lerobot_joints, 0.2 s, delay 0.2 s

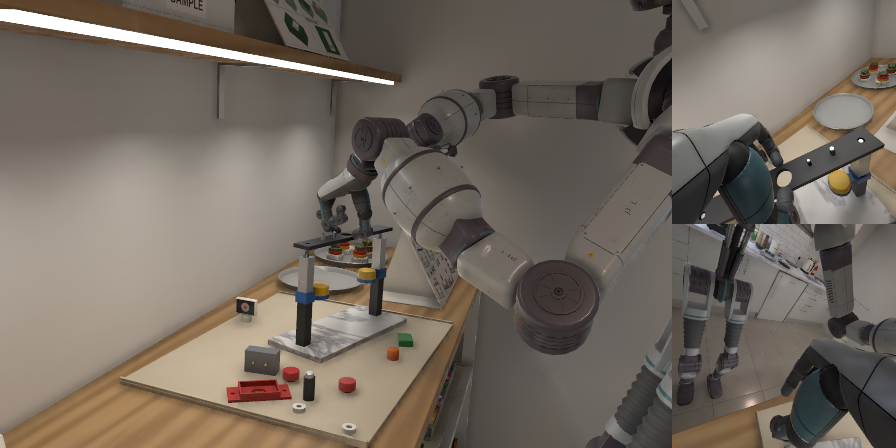R joints 104 39 -105 113 122 -61 -74, 476 -17 1032, 0 0 -100, -69 72 0, 17, tips 22 32 153, 23 84 154, 9 54 92. L joints 43 37 -19 113 51 -86 18, 664 203 1042, -8 -16 -98, -94 33 3, 20, tips 25 -30 134, 26 -84 136, 9 -56 79. Torso joints 544. Base. Camera 303 1468 1327, 28 -94 -19, -95 -30 5
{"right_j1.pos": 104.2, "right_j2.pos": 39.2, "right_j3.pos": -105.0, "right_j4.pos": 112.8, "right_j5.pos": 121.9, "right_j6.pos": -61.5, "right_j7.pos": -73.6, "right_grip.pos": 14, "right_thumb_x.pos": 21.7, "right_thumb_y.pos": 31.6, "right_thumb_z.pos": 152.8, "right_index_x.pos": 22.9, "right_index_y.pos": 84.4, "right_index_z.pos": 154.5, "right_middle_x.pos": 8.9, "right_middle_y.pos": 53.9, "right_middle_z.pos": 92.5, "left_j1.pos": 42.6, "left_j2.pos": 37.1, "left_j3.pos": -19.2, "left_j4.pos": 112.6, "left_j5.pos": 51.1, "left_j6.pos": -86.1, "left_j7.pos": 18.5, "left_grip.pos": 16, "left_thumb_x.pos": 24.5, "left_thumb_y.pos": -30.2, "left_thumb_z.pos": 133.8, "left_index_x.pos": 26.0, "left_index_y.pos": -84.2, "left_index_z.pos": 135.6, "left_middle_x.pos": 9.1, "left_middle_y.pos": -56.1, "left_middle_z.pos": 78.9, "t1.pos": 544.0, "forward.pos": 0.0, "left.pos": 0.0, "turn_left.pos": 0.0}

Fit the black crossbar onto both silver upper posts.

{"right_j1.pos": 104.2, "right_j2.pos": 39.2, "right_j3.pos": -105.0, "right_j4.pos": 112.8, "right_j5.pos": 121.9, "right_j6.pos": -61.5, "right_j7.pos": -73.6, "right_grip.pos": 14, "right_thumb_x.pos": 21.9, "right_thumb_y.pos": 31.5, "right_thumb_z.pos": 152.8, "right_index_x.pos": 22.8, "right_index_y.pos": 84.9, "right_index_z.pos": 154.3, "right_middle_x.pos": 8.8, "right_middle_y.pos": 53.7, "right_middle_z.pos": 92.3, "left_j1.pos": 41.3, "left_j2.pos": 37.0, "left_j3.pos": -19.5, "left_j4.pos": 112.2, "left_j5.pos": 50.4, "left_j6.pos": -84.6, "left_j7.pos": 17.9, "left_grip.pos": 4, "left_thumb_x.pos": 25.3, "left_thumb_y.pos": -39.8, "left_thumb_z.pos": 129.9, "left_index_x.pos": 27.5, "left_index_y.pos": -73.5, "left_index_z.pos": 131.7, "left_middle_x.pos": 9.1, "left_middle_y.pos": -56.2, "left_middle_z.pos": 79.0, "t1.pos": 544.0, "forward.pos": -0.1, "left.pos": 0.0, "turn_left.pos": 0.0}
